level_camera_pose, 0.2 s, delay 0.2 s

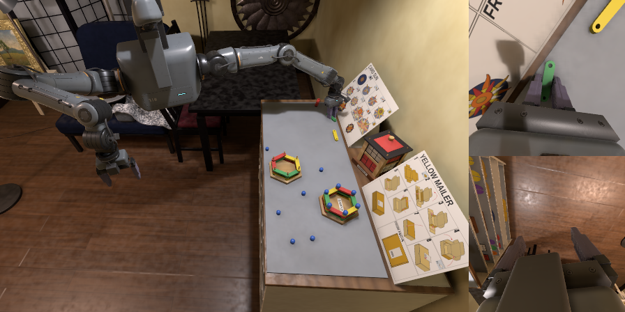R -441 733 556, 0 100 0, -96 0 -28, 94. L 542 987 1180, 8 98 -19, -92 0 -39, 24. Base. Camera 1011, -3 75 66, 100 4 0
R390683389500600500404500472094 L635747545508598481408500461024 B500500500

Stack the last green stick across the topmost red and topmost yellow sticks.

L635746545508598481408500461000
